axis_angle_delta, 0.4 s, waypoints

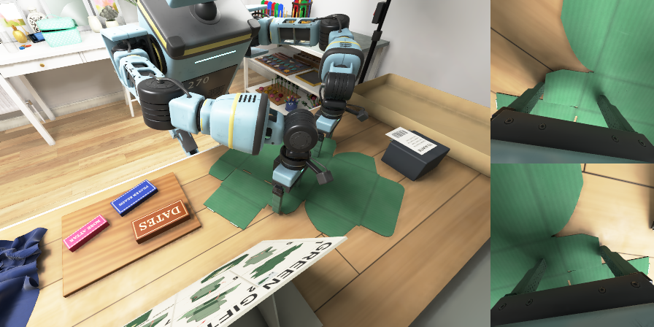R 660 -120 17, 1 -4 -100, 25 -97 4, 102. L 590 131 18, -2 4 -100, 26 -96 -4, 101. Base. Camera 888 -439 503, -57 44 -69, 63 77 -2

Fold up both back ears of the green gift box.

right position: -0.6 -0.9 0.0; rotation: 0.06 0.03 -1.00 10.9; gripper: 10.1
left position: 4.4 -1.0 0.0; rotation: -0.06 -0.02 -1.00 11.0; gripper: 10.0
base: 0.0 0.0 0.0
